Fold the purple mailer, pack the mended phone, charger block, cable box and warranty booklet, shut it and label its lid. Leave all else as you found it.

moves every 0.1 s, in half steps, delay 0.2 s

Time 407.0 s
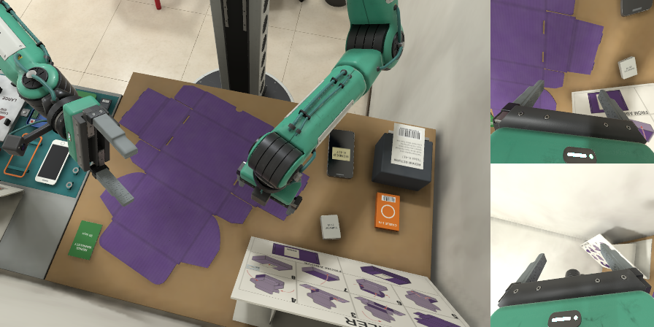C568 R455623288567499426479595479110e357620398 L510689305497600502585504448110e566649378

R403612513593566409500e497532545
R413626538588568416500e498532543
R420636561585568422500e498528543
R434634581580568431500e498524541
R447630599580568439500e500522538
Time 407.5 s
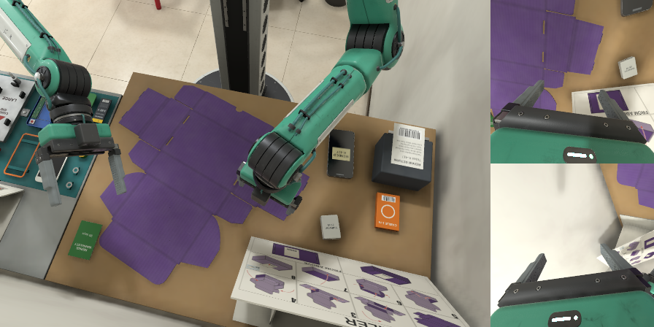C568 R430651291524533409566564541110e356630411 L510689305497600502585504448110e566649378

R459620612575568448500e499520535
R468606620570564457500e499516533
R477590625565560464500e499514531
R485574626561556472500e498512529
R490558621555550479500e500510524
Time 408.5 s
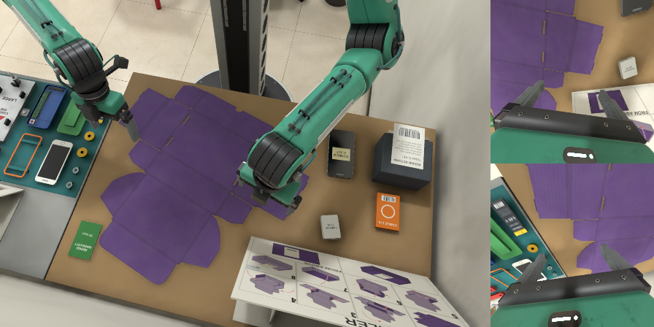C568 R416697350503598481592490462110e355638430 L510689305497600502585504448110e566649378

R498504543518514499500e501502506
R500502526510508500500
R500500512
R501498504502500500500
hold
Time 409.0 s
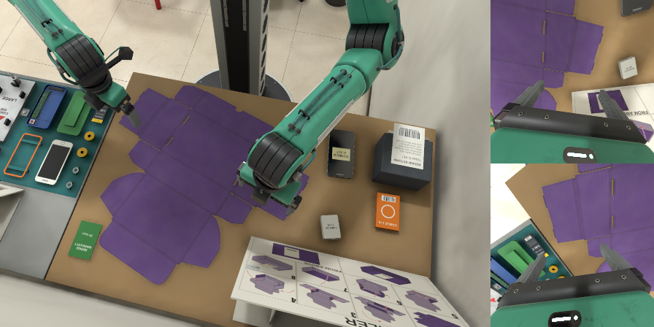C568 R416699361503600498585496448110e355639434 L510689305497600502585504448110e566649377

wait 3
R500498502
hold
hold
R514508484500500500490 L481518505500500500490
R529518463 L460536506
R535522452 L450544506
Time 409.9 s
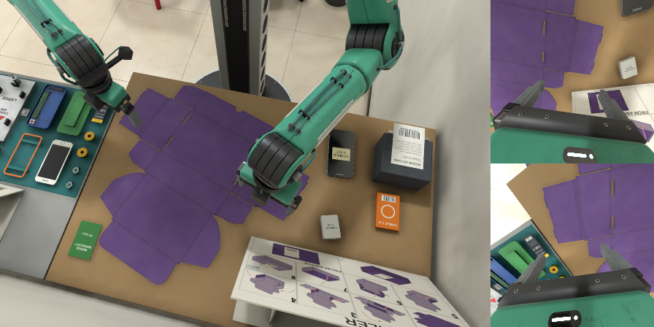C568 R416699361503600499585497448110e355639434 L509689305497600502585504448110e566649378

R533522452 L450544506
R533522454498500500500 L451544508
R533522454 L451544510
R530526457 L455544509
R527532463 L461546508
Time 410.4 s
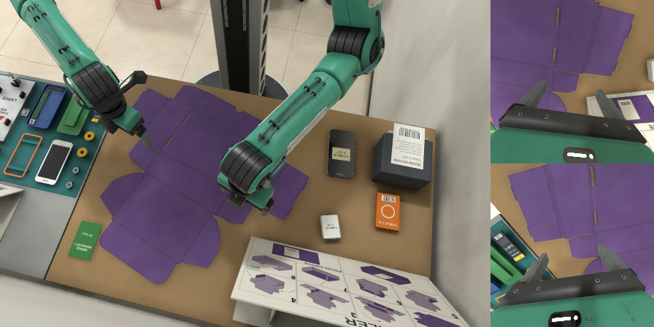C568 R425705348503600499585497448100e365643423 L496701306497600502585504448100e557652378

R519538477 L475550506
R511542490 L485552506
R504540499 L495542505
R502530502 L498530502
R500516502 L500516502
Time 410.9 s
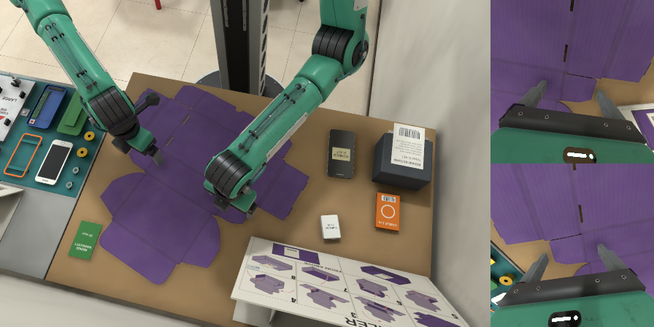C568 R430715341503600499585497448100e374646417 L489715308497600502585504448100e549654379

hold
hold
R506506499 L495502505
R509504495 L491504507
R513502494e505498491 L487502510
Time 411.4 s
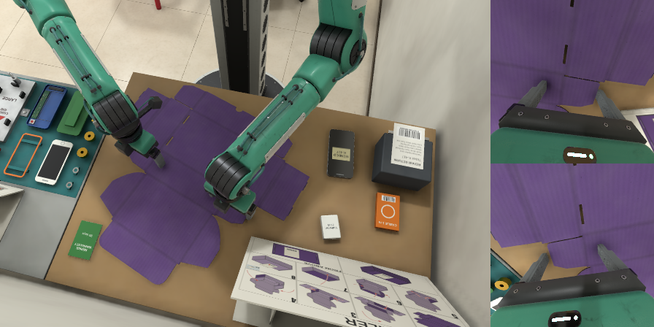C568 R430718341502600499585498448100e376647417 L489718308498600502586503448100e548654379

R515500494 L487500510
R511492494 L487492510
R513482494 L487482510
R516472496497500494500 L487474510
R517466495495500493500 L484470513503502506500
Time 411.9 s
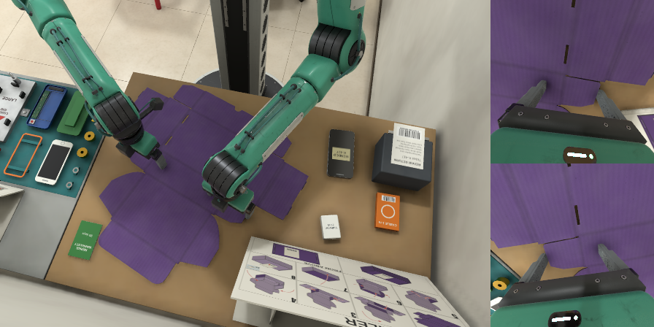C568 R431717340502600499585498448102e376646415 L488717308498600501586502449102e547654379

R523464492495500493500 L478468517503502508500
R528464488495500493500 L472466518505500509500
R532466485495500491500 L469472521505500509500
R532478487 L471484521505502509500
R516502496 L487508510
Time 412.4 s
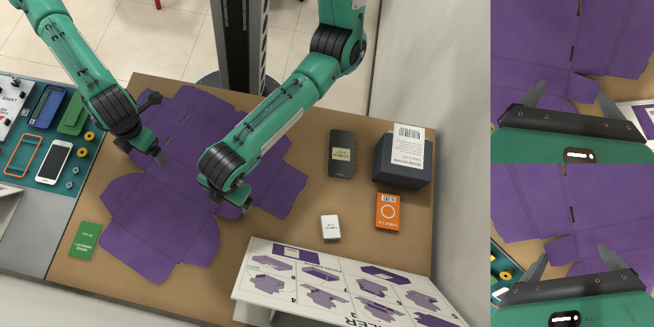C568 R433709339503600498585496448103e375645414 L486708309497600502586504449103e548654379

R497530507497500494500 L506534499505502505500
R482548515497500496500 L519552491503502504500
R480548517500500498500 L523552490500500502500
R486530512 L516530496500500502500
hold
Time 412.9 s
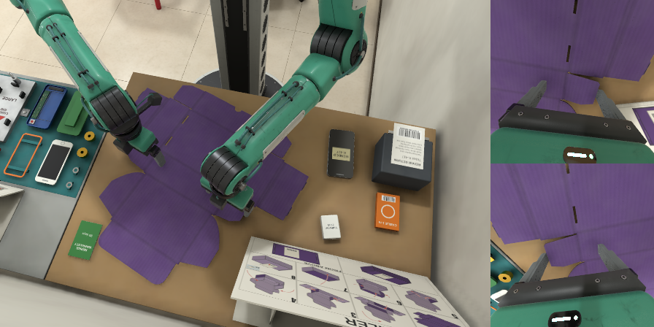C568 R431714340503600498585497448100e375646415 L488714308497600502585503448100e548654379

hold
L500498502500500500500
hold
L496500503
R508504497 L487502508
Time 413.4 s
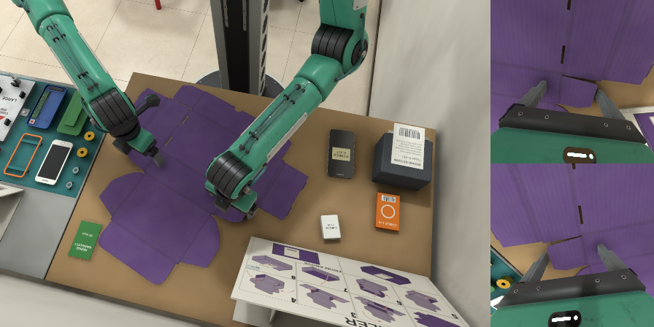C568 R430716341504600498585496448100e375646417 L489716308497600502585504448100e549654379

R517504491 L476504514
R519490489 L476490516
R521470489e505492479 L476472516500500502500
R530460483495498493500 L469464521503500508500
R537462480492498487476 L463466524508502515476
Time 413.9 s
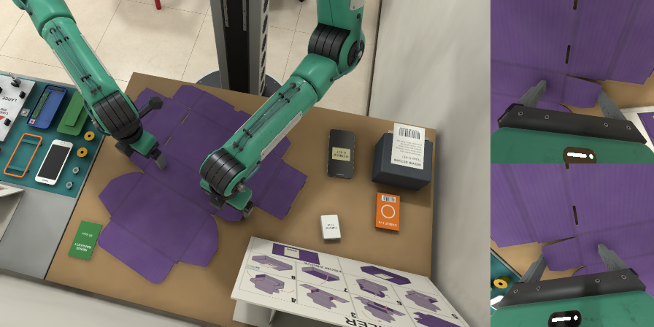C568 R431716340502600499585498448102e376646416 L487715309498600501586502449103e547654380

R539466480486500478500 L462472526514502522500
R534470483483500470469 L467474521519502529461
R526472486481500469500 L472474518519500533500
R528480488479500467481 L471480521519500533480
R528498488481500471500 L473498520517500530500
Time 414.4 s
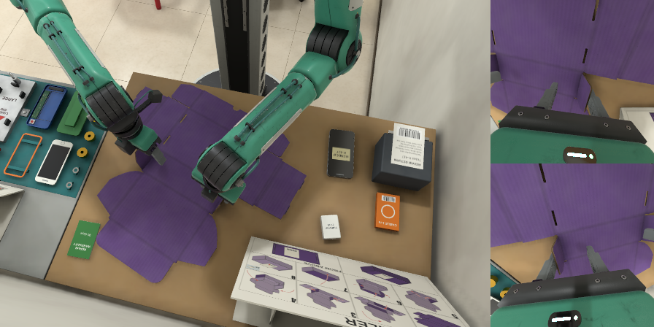C568 R438706335518598490584479449056e375646416 L479706313482598511584521449056e546655381

R526514488484500474500 L474516518514500526500
R528524484489500483500 L472528518511500517500
R530530483495500491500 L471528519505500507500
R528524486 L474522516
R523514490500500500497 L480516515500500502500
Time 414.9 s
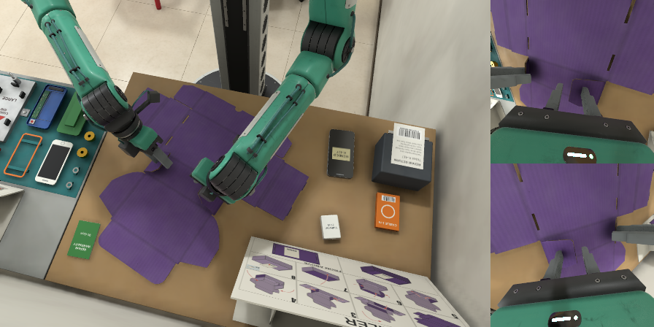C568 R446709331538590477577455454039e375649423 L472709318462590523577545454038e543656383

R515508494 L486508512
R504500499500500502509 L497500505498500498506
R476468516506500513500 L524468488492500487500
R450438532514500524509e459474484 L550438472486500474509
R441428537519500531500 L562426466481500469500
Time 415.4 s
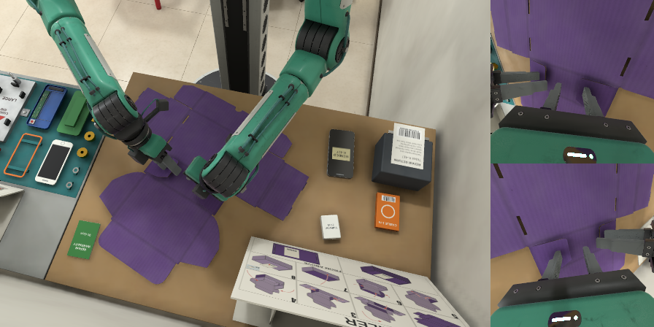C568 R449711329537590478577456454045e380650420 L468711320463590523577544453044e540657385

R442436541519500533518 L564434470481500469517
R445456561516500528500 L578456482484500474500
R448478585514500522500 L595478498489500479500
R455498600510500515500 L607500512492500485500
R461512603507500509510 L606514518495500491510
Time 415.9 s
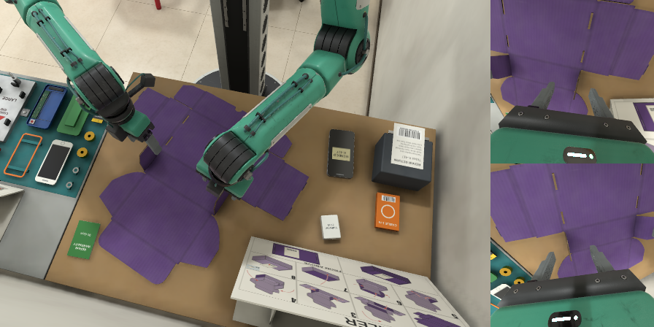C568 R435697341513599492585484449070e370644418 L486696312487599508584515449070e550654380

R463530603505500507500 L604528518497500492500
R466542596503500508500e463494564 L596540518497500492500
R467556590505500507500 L592554516497500492500
R471558577505500505500 L581558514497500494500
R485538547 L550538509
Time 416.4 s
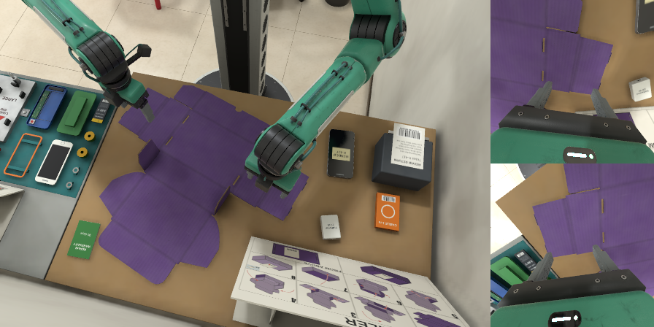C568 R425703368505600497585494448080e359644435 L514703316495600503585505448080e570653388

R495514519
hold
hold
hold
hold
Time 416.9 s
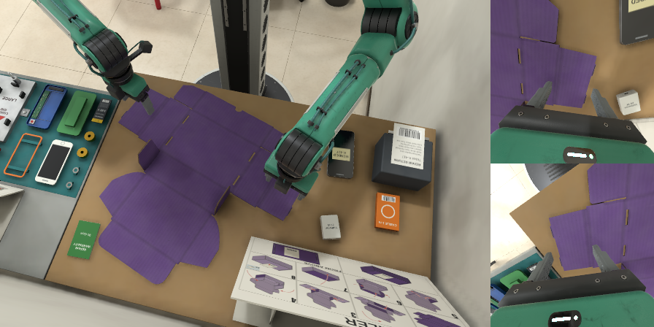C568 R422710376503600498585496448080e357643443 L522710317497600502585504448080e576652393

R502518502 L499518504
R504536501 L498536502
R505540503 L498540502
R502530502 L498528500
R500516502 L498516502
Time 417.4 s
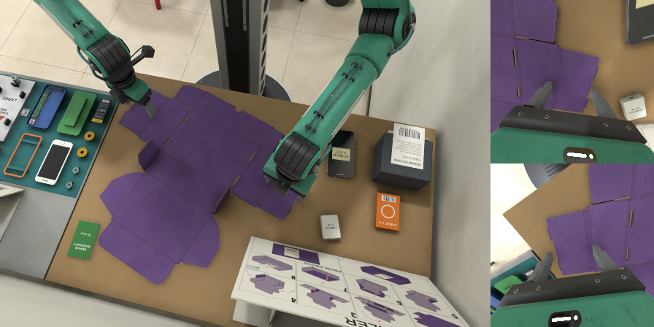C568 R423715376503600498585497448080e358644443 L522715318497600502586504448080e575652393

hold
R506504499 L495504505
R510504497 L491504507
R511504494 L487502510
R511502494 L487500510
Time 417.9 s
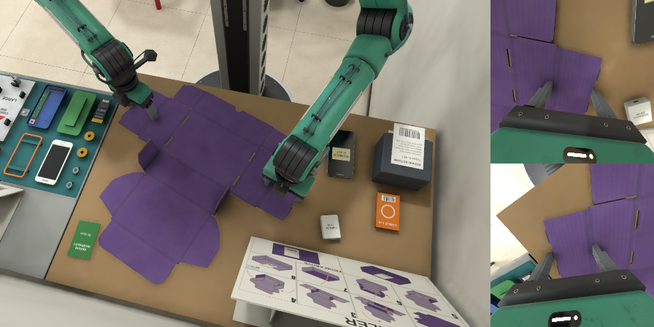C568 R423718375502600499585497448081e360645443 L521718318497600502586504448079e574653393

R509494495 L487494510
R511484494 L487484510
R513474494497500496500 L485474510
R517468493495500493500 L484470513503502506500
R523464492495500491500 L478468516505502509500
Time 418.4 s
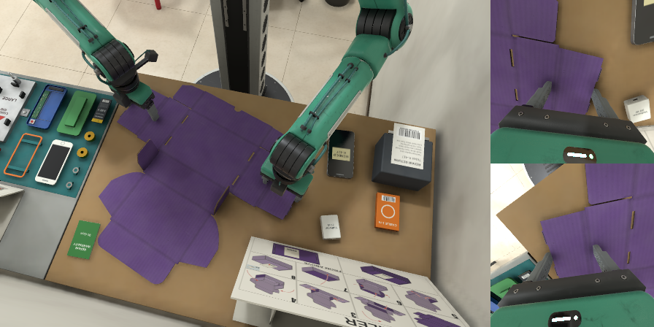C568 R424716375502600499585498448082e360646442 L521716318499600501586502448082e574653394

R528464488492500489500 L472468518506500513500
R536464482492500487500e500498490 L465470524508500513500
R543464477492500485507 L458472527508502515500
R545472477492500485500 L458482527508502515500
R537488480492500485500 L465494524
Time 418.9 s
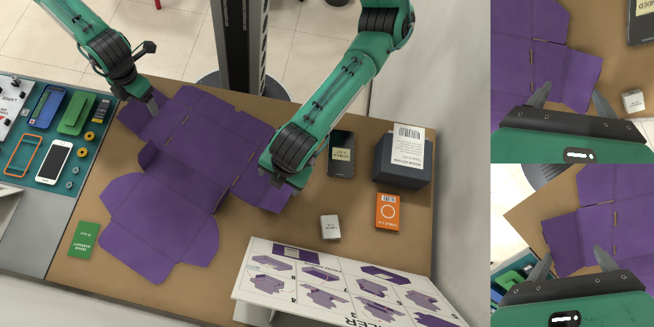C568 R426707373505600497585494448084e359644441 L518706320495600503586506449083e575652393

R517510493 L487516510
R497528505495500491500 L508534499505502505500
R487540510497500492500 L515544494
R486538512 L515542494
R480522515489500483500 L521524491511500517500
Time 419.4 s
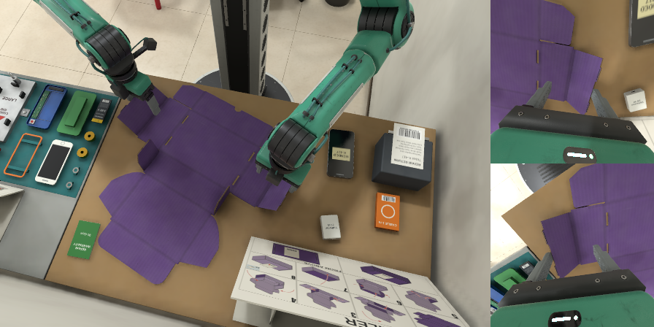C568 R427706373506600496585492448083e359644440 L517705320494600504585507448082e575652393

R474502518484500474500 L526504488514500526500
R476494518489500481500 L523492490511500521500
hold
hold
hold
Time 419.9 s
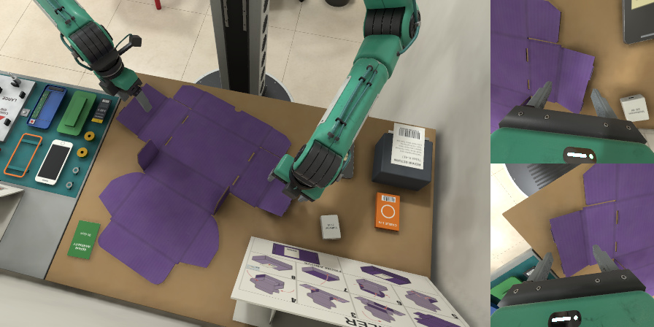C568 R421709376519598489583478450081e351640451 L523709317481598512583522449080e577651392

hold
hold
R502504500492500485500 L495506505508500515500
R508508497481500471500 L489510508517500530500
R515502492478500463500 L480502513520500537500
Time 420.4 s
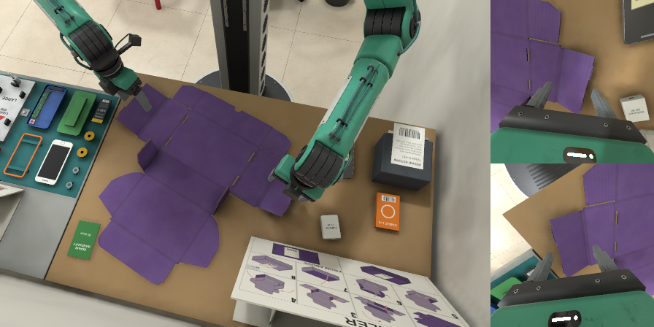C568 R422709376520597488583476450081e351640452 L523709317480597513583524450080e577651392

R524492486478500465500 L474490518520500535500
R519490489486502478500e491492509 L480490513513500520500
R508494497495502493460 L491496505505500507460
R502498500500500498460 L498500502500500502460
R502500500500500500460 L502500502500500500460
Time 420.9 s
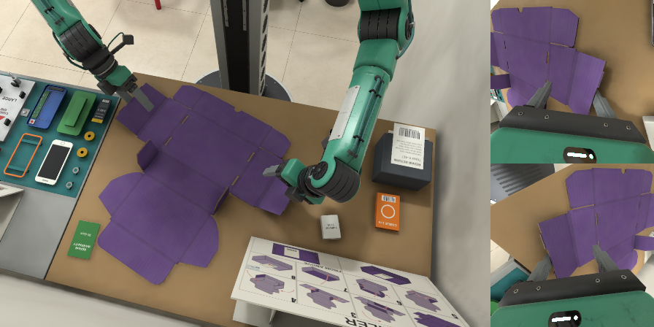C568 R426709374544586473573449455077e348637460 L518709320456586527573551456080e574652392

R500500502500500500460 L500498502500500500460
R500498502500500500474 L500498502500500500464
hold
hold
hold
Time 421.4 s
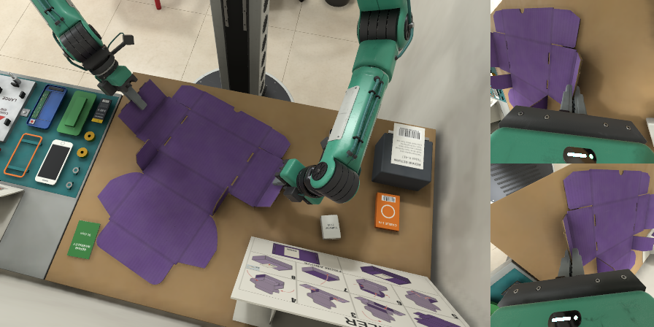C568 R426709373545585473573448456002e348636459 L518709320455585527573552456002e574652392

R499498504501500504500 L504494499497500496500
R502480502506500511500 L500476502492500487500
R510458497513500520500 L495456507486500478500
R517446491516500526500 L486446512484500476500
R526448488514500524500 L474448516486500478500
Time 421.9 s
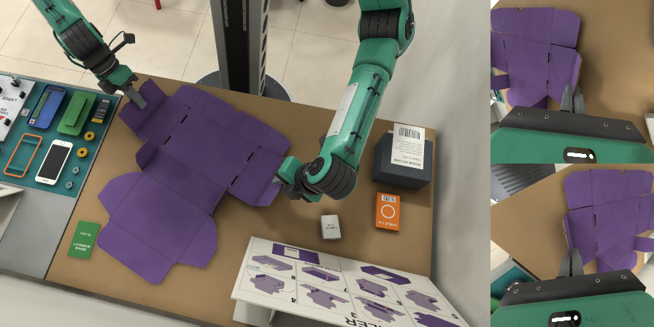C568 R427706373540588475575453454002e348637458 L517706320460589524576546454002e575652392

R539448480513500520500 L463448522487500480500
R545452477513500518500 L456452527489500481500e482508499
R547460477511500519500 L454460529489500483500e473510498
R545468477510500515500 L456470529492500485500
R534480485507500509500 L469482521495500491500
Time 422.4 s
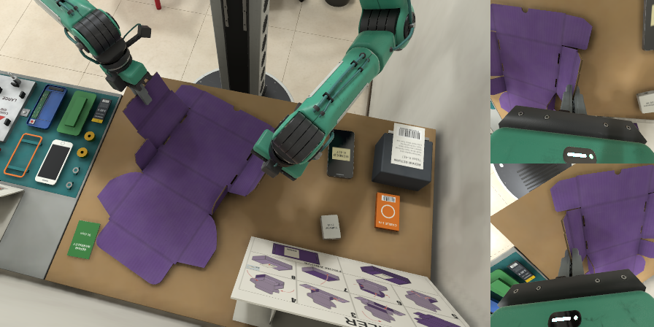C568 R434693368520597487583476449002e356642442 L509693325480597512583523450002e575652393

R514488496503500506540 L487488508497500496540
R477486520500500498540 L524484488500502502540
R446482543497500494540 L563480474503500506540
R445494565500500500524 L581492486498500500522
R466510578505500507500 L584510509495500493500
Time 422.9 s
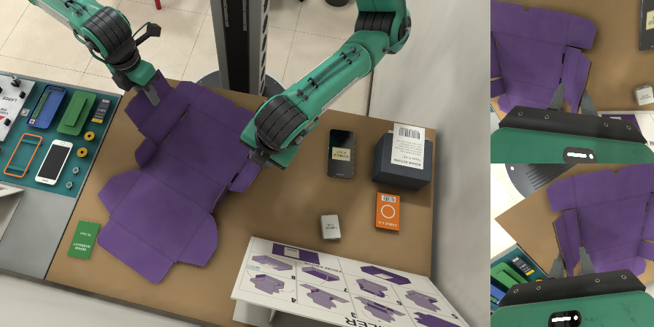C568 R436688367514599491584483449038e361644433 L508688326486599509584517449040e573653391

R509520582505500509500 L568520546495500491500
R542524578503500508500e519520521 L550522573495500493500
R562526571503500506500 L534526588497500494500
R564530561505500505540 L521530586497500494540
R568542532505500505540 L493544574497500494540
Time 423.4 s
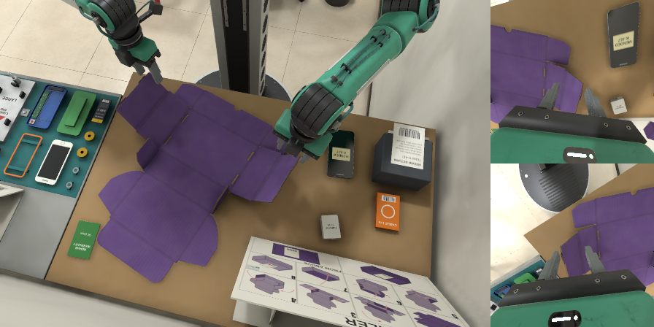C568 R436692387509599494585489448052e356643446 L526692335491599505585511448052e588648402

R567554500503500506527 L465556560497500494527
R563562476503500506500 L446562545497500494500
R558560469503500506500 L443560537497500494500
R535536480 L463536524
R514512496 L486510512
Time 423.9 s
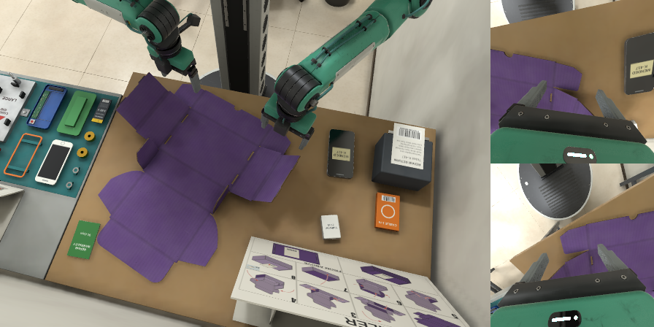C568 R453705389504600498585495448100e372653443 L520705351496600503585505448100e589650415

L499498504
hold
hold
hold
hold
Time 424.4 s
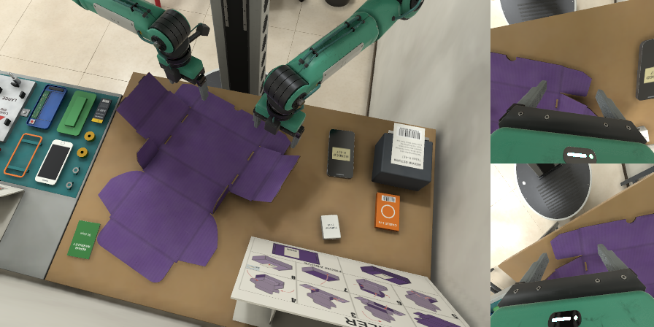C568 R457709388503600498585496448100e378655440 L517709354496600502585504448100e585652417

hold
hold
R499520504e498498498 L495520507
R497542509e498500502 L491542509
R499546506 L493546507
R501538504 L496536503
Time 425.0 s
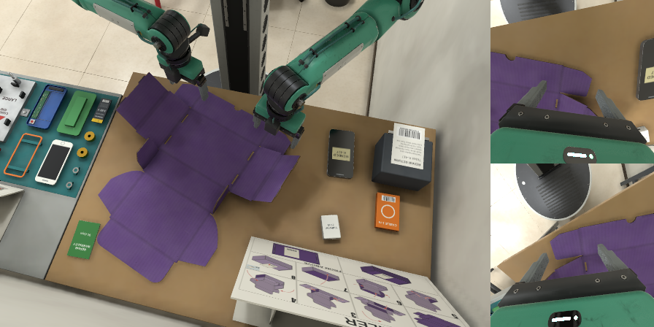C568 R457710388503600498585496448100e377655440 L516710354496600502585504448100e585653417

R500518502 L498518502
R500506502
R506506499 L495504505500500500500
R512506496 L489504508
R513504494 L487504510
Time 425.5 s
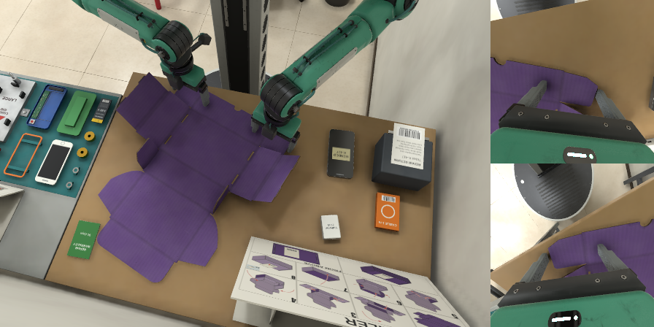C568 R457717389502600498585497448100e378656441 L515717354497600502585503448100e583654418

R513502494 L487500510
R511494494 L489492510
R513484494 L489484510
R513472494497500494500 L487474510503500504500
R515466494 L484470513503500506500
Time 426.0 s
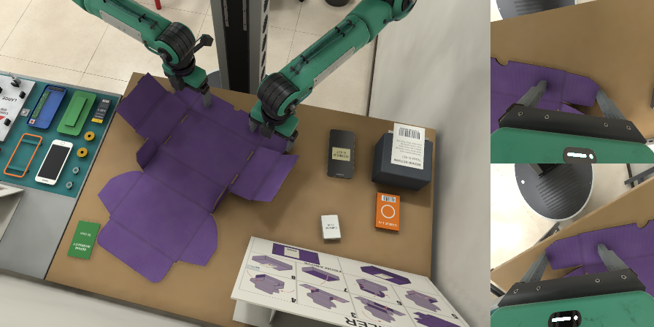C568 R458717388502600499585498448102e380656440 L514717355498600501586503448102e582654418

R521464491495500493500 L478468516503502508500
R526466488495500491500 L474468518505502507500
R530468485495500491500 L471472521505500509500
R530476485495500491500 L471482521505500509500
R515502494 L487508510
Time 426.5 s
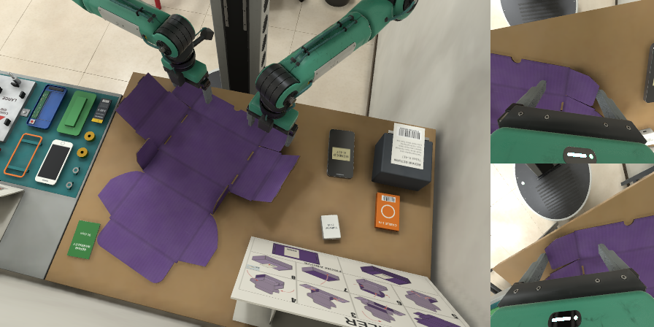C568 R459710387503600498585497448103e380656439 L513709356497600502585503448102e582654417

R491528507497500494500e482496515 L508534499503502506500
R469542519500500500500e473492520 L528542486500500500500
R467542521501500504500e479492519 L532540485497500496500
R480526517 L521526491
R491508507
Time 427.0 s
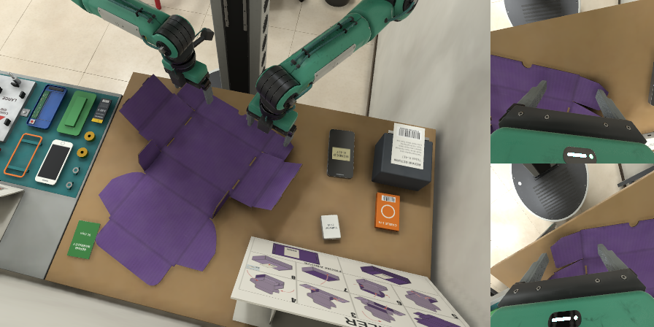C568 R459713387505600497585495448100e379656440 L513713356496600503585505448100e583654418

R498500502
hold
L500494500
R504498499500502500500 L500482500500504500500
R510498497 L501470496500510500500
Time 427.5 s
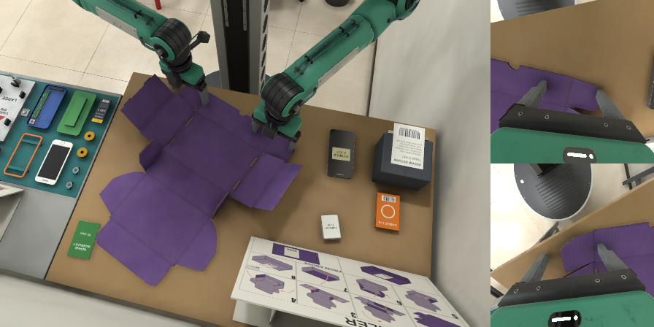C568 R456716389503600498585496448100e377655442 L516716354497600502585504448100e583653418

R512498496500504500500 L509472482
R512498496 L518484473
R512500496500504500500 L515504477
R509500495 L507520491
R510498497500502500500 L500524500
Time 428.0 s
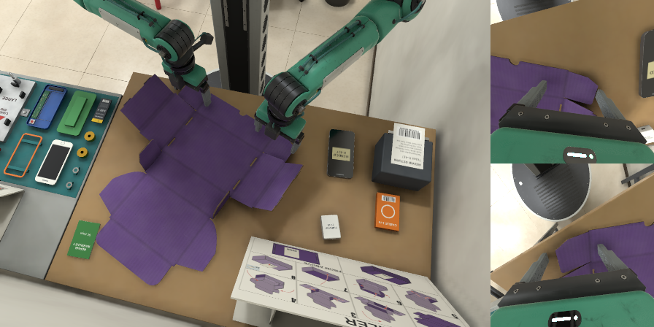C568 R458716388503600498584496446100e380656441 L518711350497600502583504444100e585652414

R508498497500502500500 L496518503
R506498499500502500500 L498510502
hold
hold
R498500502
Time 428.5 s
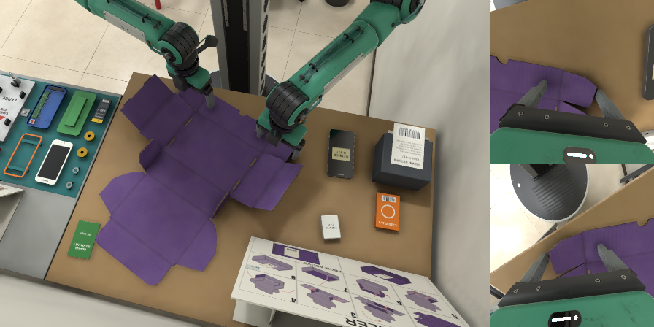C568 R461716386503600498583496444100e383657440 L518716349497600502583504444100e584652414

hold
hold
hold
R498500502
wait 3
R504490499 L495504505
R510482497 L491508507
R515484494 L485502510
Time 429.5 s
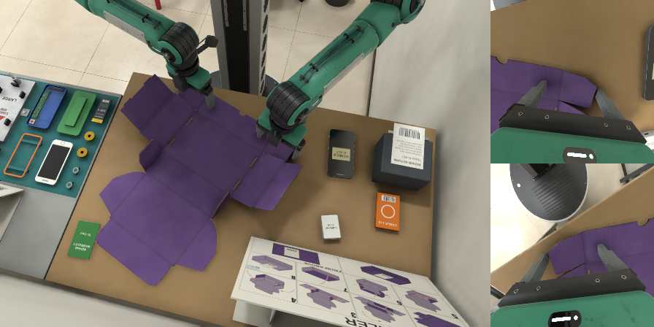C568 R461716386503600498583496444100e382657440 L519716349497600502583504444100e585652414

R515494492 L483494511
R509500495 L485484510
R511496492 L482476513
R522482486495500493500 L472468518503502506500
R533468479492500485476 L463464524508502513476
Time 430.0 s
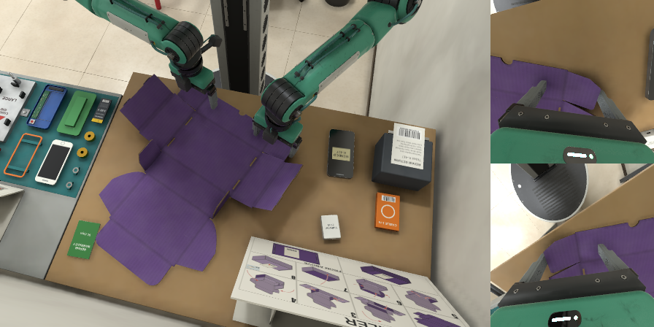C568 R463714385502600499583498444102e385657438 L516715350498600502583503445102e583653414

R537462476484500478500e492498499 L462466526514502522500e490508512
R535468476479500471467 L465474526519500529460e494506515
R528474482479500467500 L473474520521500533478e500502510
R528482486479500467481 L471480521521500533478
R526500488481500471500 L471498521519500529500
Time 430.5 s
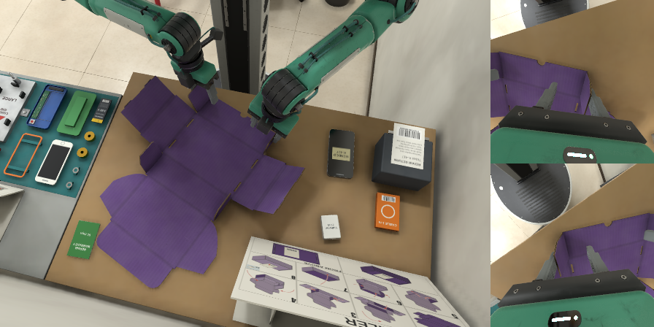C568 R470706380517598488581479445056e384657437 L509706355483598512581521445057e582654416

R524514486484500474500 L473516520516500524500
R526526482487500484500 L473526520511500517500
R528528482493500491500 L473528520
R528522484 L474524518
R521516489500500500497 L478516516500500502497
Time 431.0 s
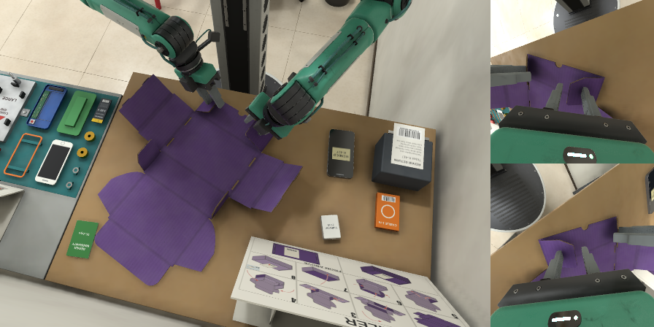C568 R477709375537589475574455450038e381657444 L502709360463589525574545450038e580655419

R513510494 L485510510
R502500500500500502509 L497500505498500498509
R478470516506502513500e490494487 L520470487492500487500
R454444531512502524500 L542438471486500476507
R453452534507502533500 L544424459482500472500
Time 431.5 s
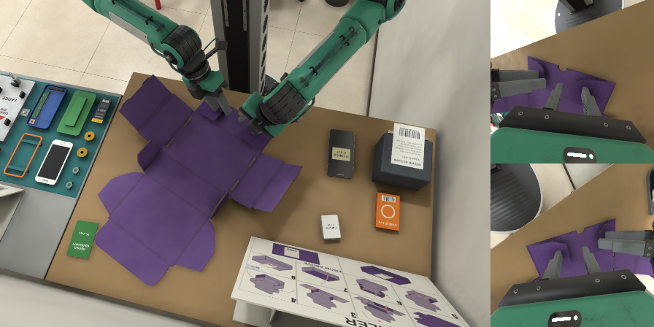C568 R480711373536590476575457450044e386659442 L499711362464590525574544450044e577656420

R464476526500504536500 L529428451482500472494
R473492520494506537500 L504446437490500471500
R474498518490506538500 L482464424498502472500
R476502516488504538500 L467482416505502477500
R480504513485504537496e524504484 L459490415507502479500
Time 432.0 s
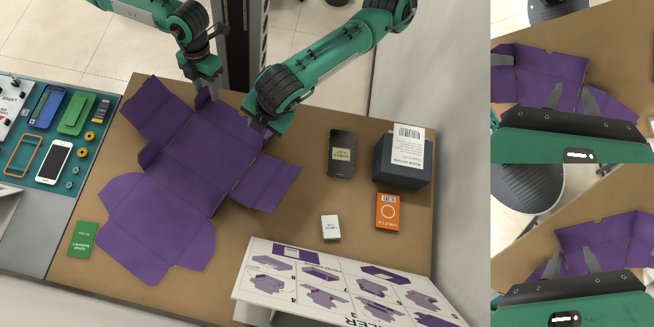C568 R470703380506597476582482446045e386658439 L505695348488599512582517445040e579654408

R486504512481504533500 L453494418507502479500e433480383
R489502510476504530500 L453494418507502479500e450456370
R493502507474502526500 L457498420509502480500e453440368
R497502507471502525500 L455504420511502482500e440436376
R497502505469502523500 L452510422516500485500e416446400
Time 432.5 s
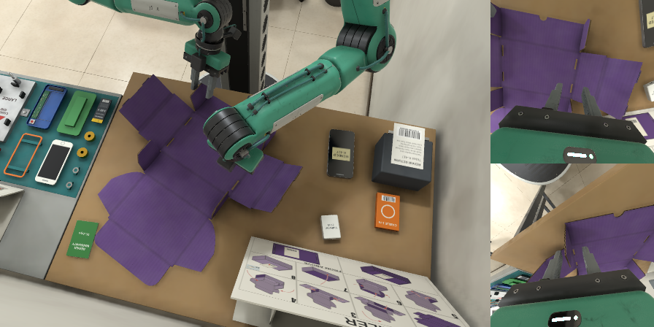C568 R466704382476589461583498444041e392660437 L494693325508598518583503444040e562651378

R499502504467500523500 L448514427518500487500e391454424
R498502502469500521500 L447518433518500487500e379452438
R498502502471500519500e519506507 L450520441516500487500
R500500502471500519500e525510529 L465514459511500492500
R501500504471500519500e529512544
